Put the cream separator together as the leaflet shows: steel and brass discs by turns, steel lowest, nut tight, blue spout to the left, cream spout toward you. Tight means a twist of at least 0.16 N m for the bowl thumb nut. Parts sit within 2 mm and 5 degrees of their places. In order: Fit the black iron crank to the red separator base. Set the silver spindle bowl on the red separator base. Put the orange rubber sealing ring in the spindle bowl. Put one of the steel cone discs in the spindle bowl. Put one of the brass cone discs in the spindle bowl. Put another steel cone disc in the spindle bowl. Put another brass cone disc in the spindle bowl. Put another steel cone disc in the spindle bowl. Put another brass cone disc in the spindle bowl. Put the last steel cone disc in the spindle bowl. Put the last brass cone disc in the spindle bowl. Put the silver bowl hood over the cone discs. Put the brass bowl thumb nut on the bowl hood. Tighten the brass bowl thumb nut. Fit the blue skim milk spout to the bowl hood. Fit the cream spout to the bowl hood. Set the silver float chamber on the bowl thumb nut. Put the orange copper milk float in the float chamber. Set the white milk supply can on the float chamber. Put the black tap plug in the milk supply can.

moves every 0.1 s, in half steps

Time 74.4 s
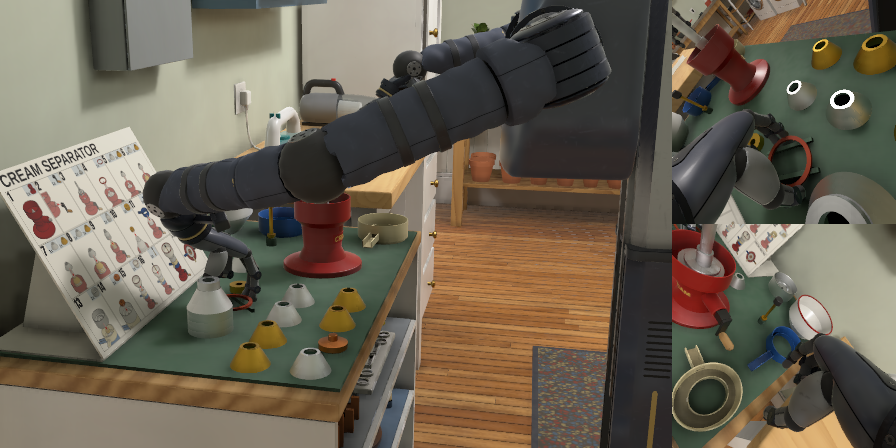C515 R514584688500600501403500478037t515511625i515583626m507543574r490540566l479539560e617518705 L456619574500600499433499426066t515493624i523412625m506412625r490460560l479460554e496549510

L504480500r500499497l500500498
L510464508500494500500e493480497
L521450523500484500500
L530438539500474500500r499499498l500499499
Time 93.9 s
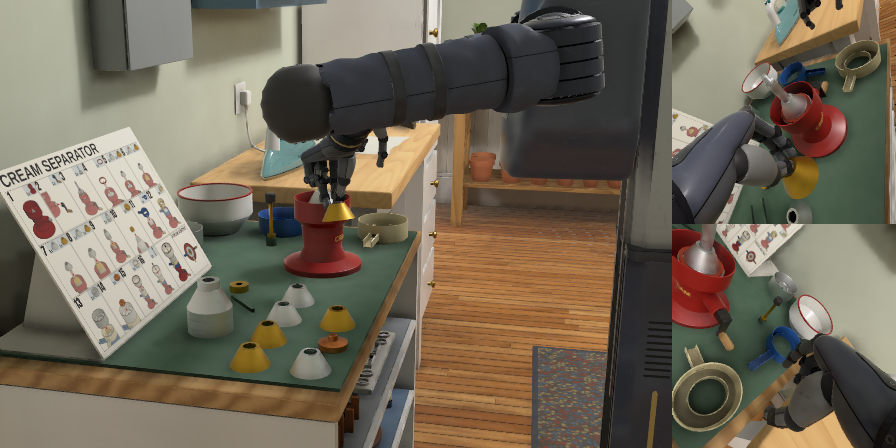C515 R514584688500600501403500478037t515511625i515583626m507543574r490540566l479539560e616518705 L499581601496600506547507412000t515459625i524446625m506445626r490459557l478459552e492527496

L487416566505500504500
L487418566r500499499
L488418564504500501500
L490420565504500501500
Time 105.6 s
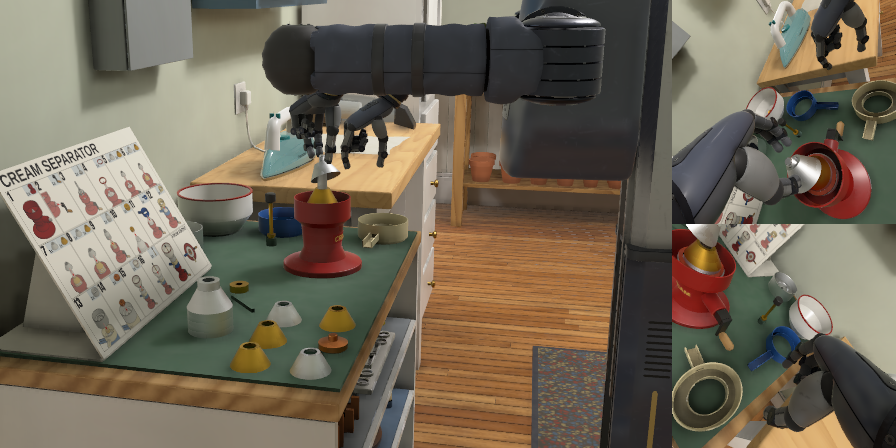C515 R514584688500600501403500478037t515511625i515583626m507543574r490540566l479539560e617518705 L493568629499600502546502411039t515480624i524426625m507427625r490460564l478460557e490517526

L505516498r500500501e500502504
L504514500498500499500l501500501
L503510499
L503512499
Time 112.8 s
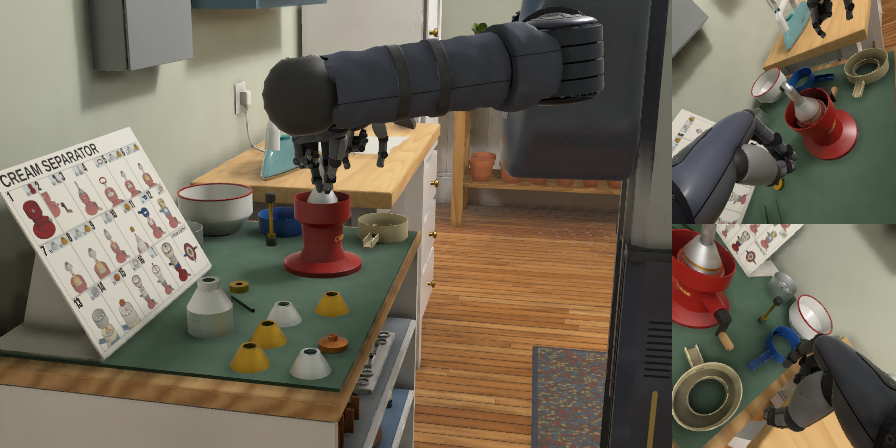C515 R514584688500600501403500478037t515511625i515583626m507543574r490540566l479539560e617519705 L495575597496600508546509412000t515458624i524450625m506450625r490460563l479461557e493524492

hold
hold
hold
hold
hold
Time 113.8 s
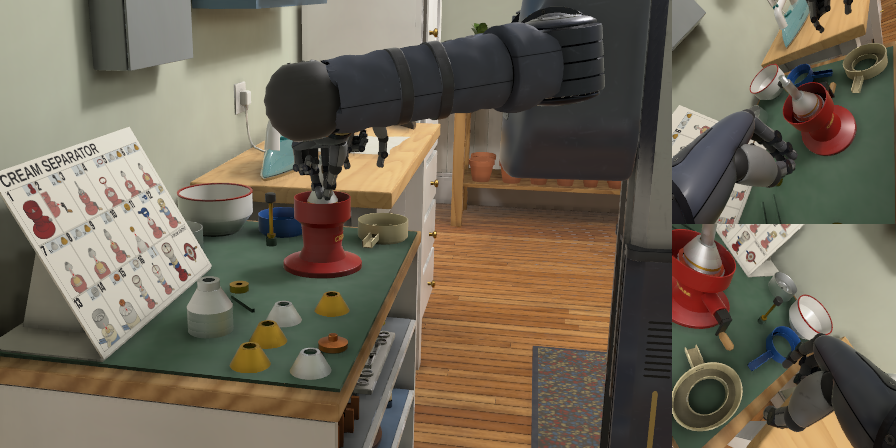C515 R514584688500600501403500478037t515511625i515583626m507543574r490540566l479539560e617519705 L495579595496600507546508412000t515459624i523448626m506448625r490460563l479461557e494526490

L505560453498500499500t500509500i501489500m500489500r500500502l500501503
L504576439496500499500i500492499r500500502l500500502
L505580436496500499500t500504500
L507576438496500499500e529524451
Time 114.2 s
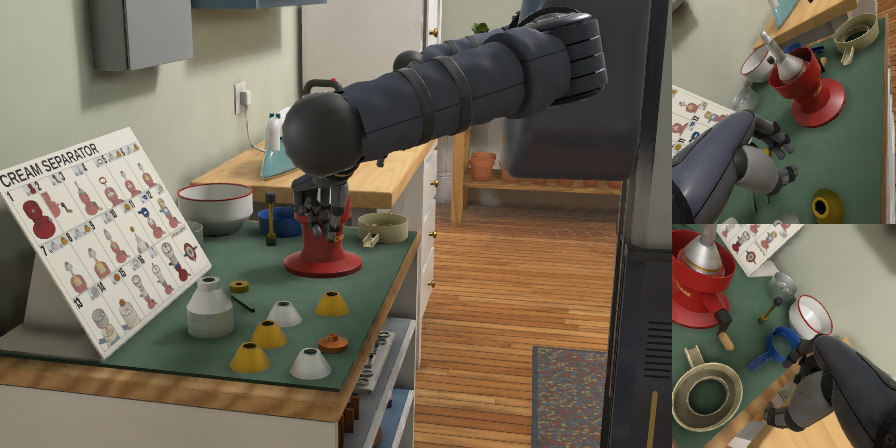C515 R514584688500600501403500478037t515511625i515583626m507543574r490540566l479539560e617519705 L496592584497600505546506412014t515467624i524439625m506439625r490460565l479461560e499534480

L506568446496500499500
L504550463i500500501
L504532478498500499500
L504516491
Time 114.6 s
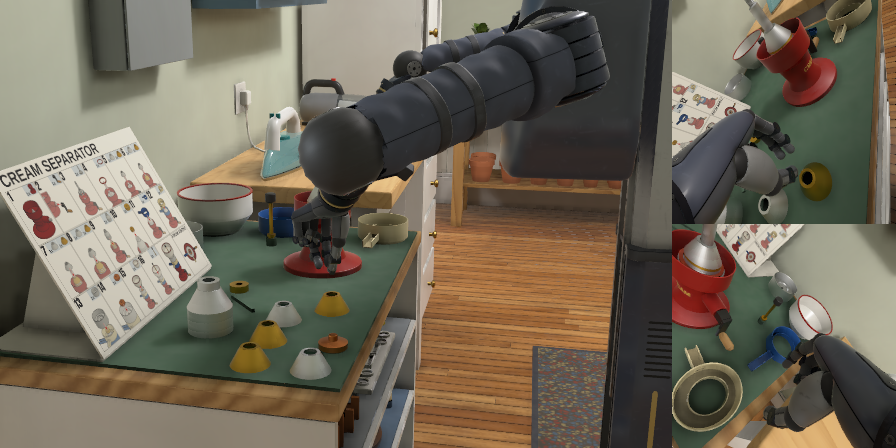C515 R514584688500600501403500478037t515511625i515583626m507543574r490540566l479539560e617518705 L496603575498600504546504411015t515468624i524438626m506438625r490460566l479461560e504537473

hold
hold
hold
L502512501
L502526501
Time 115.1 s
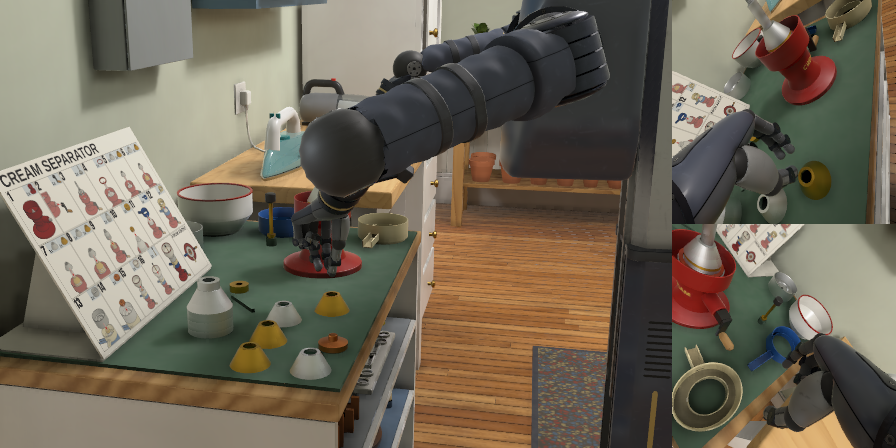C515 R514584688500600501403500478037t515511625i515583626m507543574r490540566l479539560e617518705 L496604575498600503546504412015t515468624i524438626m506438625r490460566l479461560e505538472

L502540501498500499500
L502546501
L502540501
L504530500
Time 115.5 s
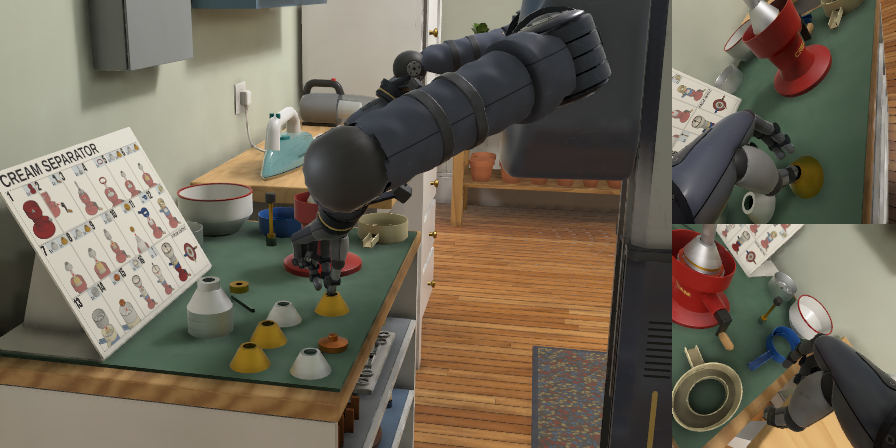C515 R514584688500600501403500478037t515511625i515583626m507543574r490540566l479539560e617518705 L496613575499600502546503411015t515468624i524438626m506438625r490460566l479461560e505543474

L504516500
Lt500496500i500505500m500504500
L503500499t500495500i500506500m500505500
L503500497i500507499
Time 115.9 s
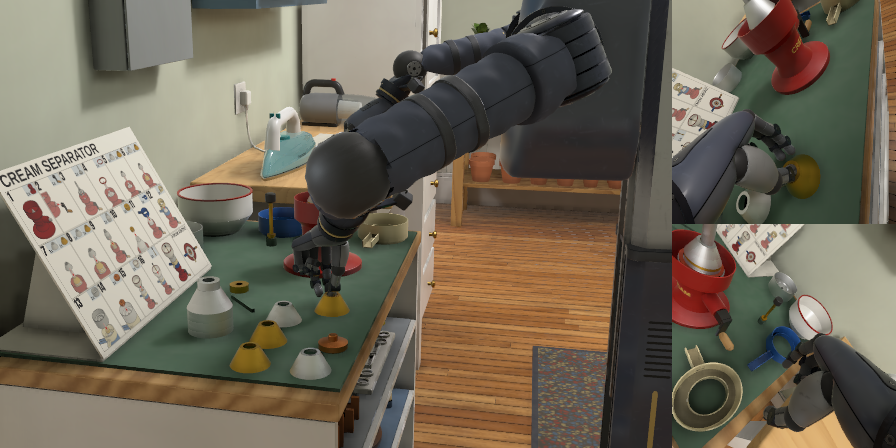C515 R514584688500600501403500478037t515511625i515583626m507543574r490540566l479539560e617518705 L496615574498600503546503411009t515466624i524442626m506441625r490460566l479461560e506544474

Lt500495500i500507499m500505500
L503502497t500495500i500506500m500505500
Lt499500500i499500500m500505500
Lt500498499i499502499m500501499
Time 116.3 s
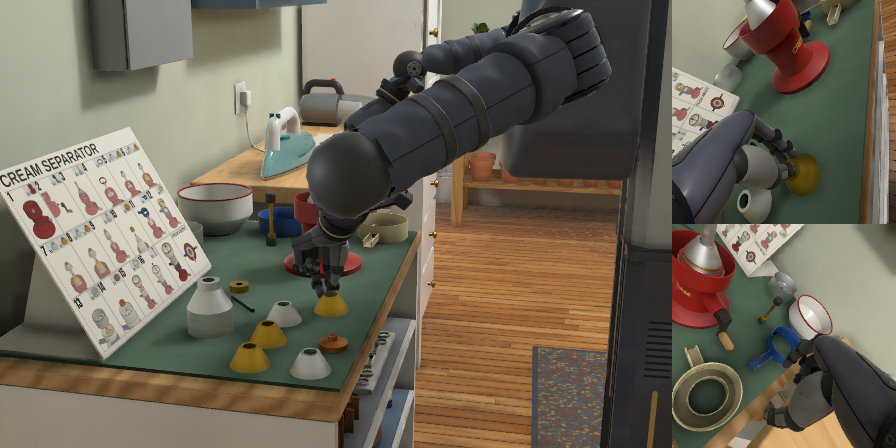C515 R514584688500600501403500478037t515511625i515583626m507543574r490540566l479539560e617518705 L496615574498600503546503411003t515463625i524446627m506445626r490460566l479461560e506544473

Lt500492497i499505498m500503498r500500499l500500499
Lt501485495i499507497m500504497r500500497l500500497
L504502500t501488496i499506498l501500497
Lt501488496r500500497
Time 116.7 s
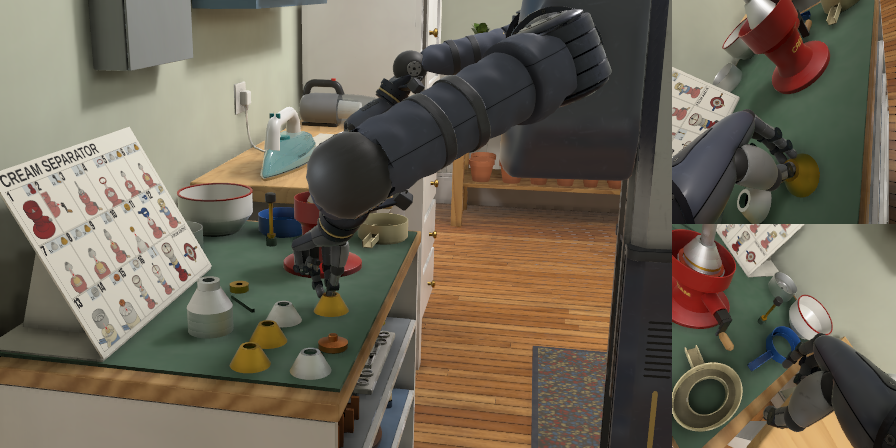C515 R514584688500600501403500478037t515511625i515583626m507543574r490540566l479539560e617518705 L496615574498600503547503412001t515462624i524447626m506445625r490460563l479461557e506544473

L504500500t501489496r500500497l501499497
L504490500m499506498
L503476503t501490497r500500497
L499456519r500499497l500500498e479472516
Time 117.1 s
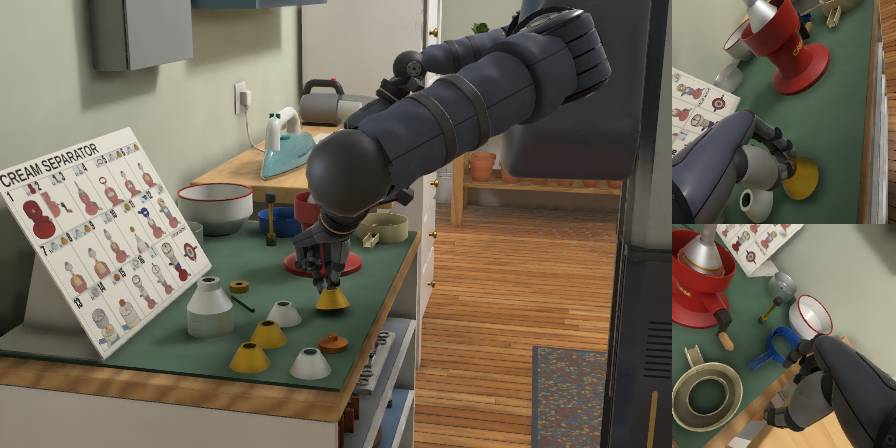C515 R514584688500600501403500478037t515511625i515583626m507543574r490540566l479539560e617518705 L497612574498600503547503412000t515461624i524446626m506446625r490460560l479460555e506543473

L499440536502500501500m500505497l500500498e470466529
L499428553r500499497l500500498e464466544
L496422565502500501500e461466556
L497418569504500501500e463462563
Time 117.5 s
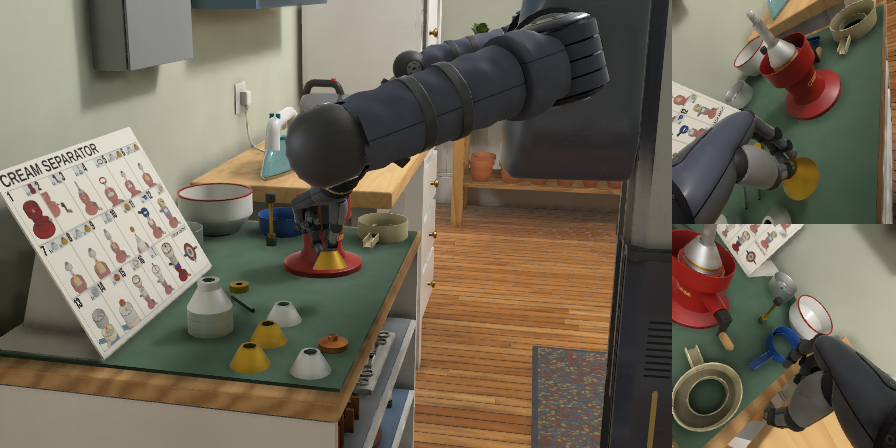C515 R514584688500600501403500478037t515511625i515583626m507543574r490540566l479539560e617519705 L496597584498600504546505412000t515461624i524447626m506446625r490459557l479460552e499536481

L497420569504500501500r499499499l500499499e467462564
L497420569503500503500e470460568
L499418570503500503500e473458565
L499418570504500501500e479458567
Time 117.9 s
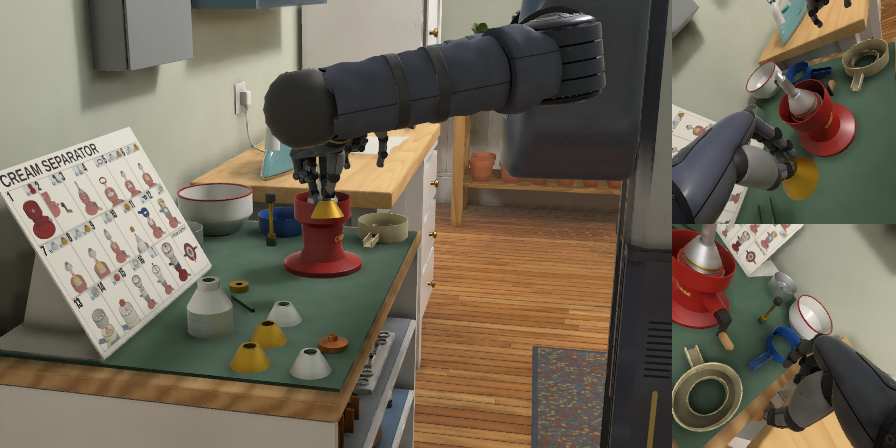C515 R514584688500600501403500478037t515511625i515583626m507543574r490540566l479539560e617518705 L494579600496600507546508412000t515461624i524447626m506446625r490458556l478459551e493527495

L497418569504500501500e483456562
L497418569504500501500e486452563
L499422570503500503500
L496436578505500504500
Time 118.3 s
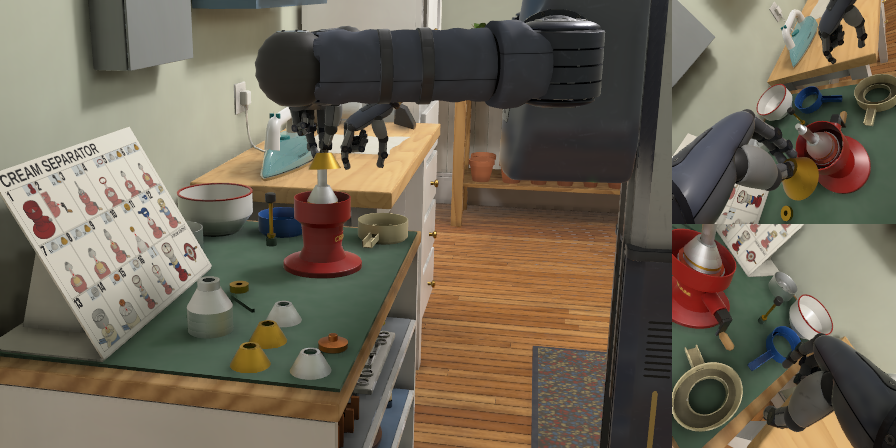C515 R514584688500600501403500478037t515511625i515583626m507543574r490540566l479539560e617519705 L493562615495599509546510412000t515461624i524447626m506446625r490458556l478459551e490517510

L496458582506500502500
L497500569504500501500t503490497i498506498r500499499l500499499
L498534551t503488496i498507497
L499544525t503487496i498508497m499506497
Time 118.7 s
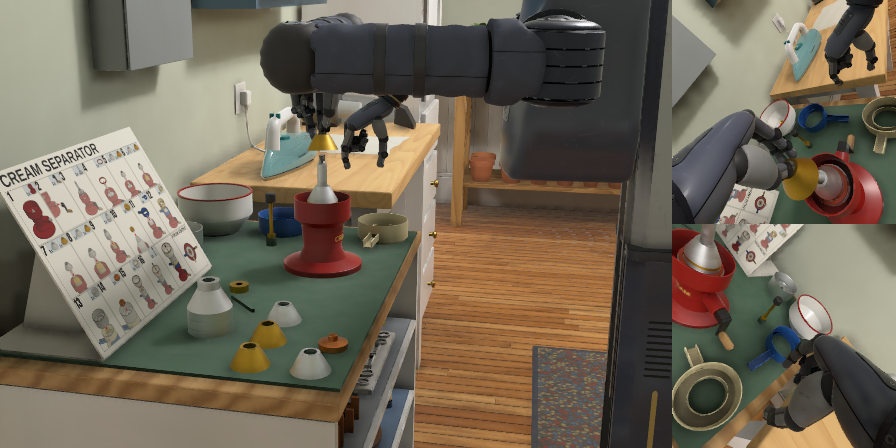C515 R514584688500600501403500478037t515511625i515583626m507543574r490540566l479539560e617519705 L492560630494599511546512412000t515461624i524447626m506446625r490457556l478458551e490517523

L502534507t502487495
L503520497
L505506498502500501500
hold
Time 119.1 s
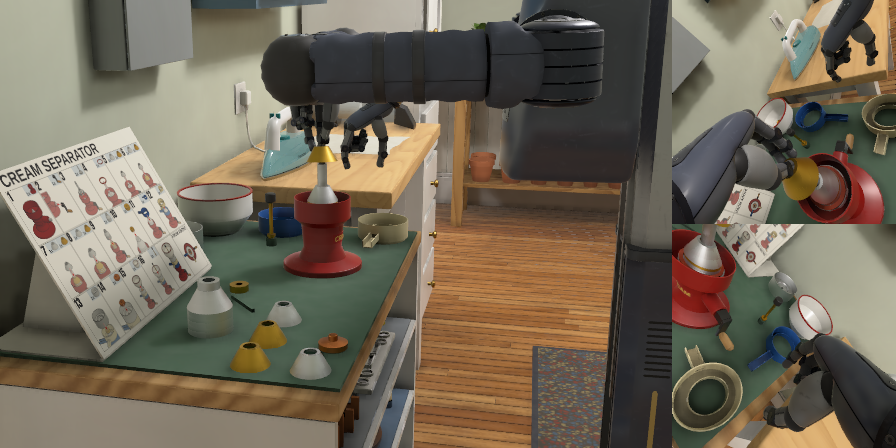C515 R514584688500600501403500478037t515511625i515583626m507543574r490540566l479539560e617519705 L492564631494599512546513412000t515461624i524447626m505446625r490457555l478458550e490520524

hold
L502504501499500502500
L504504501t501490497i498506497m500504498
Lt500497499i499502499m500501499
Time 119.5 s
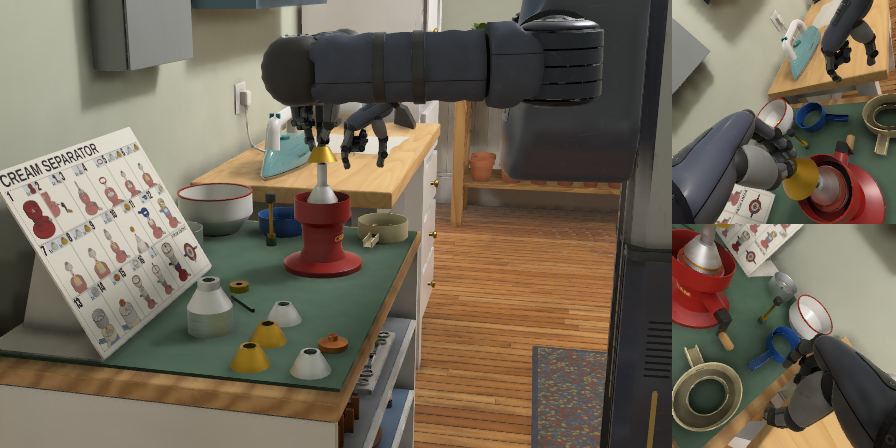C515 R514584688500600501403500478037t515511625i515583626m507543574r490540566l479539560e617519705 L492565631493599512546513412000t515461624i524447626m505446625r490457555l478458550e490520524

L504500500t500501500i500499500m500499500
L504500495498500499500t500502500i500498500m500498500
L505502493496500499500t500503500i500497500m500497500
L505504493494500498500t500504500i500496500m500496500
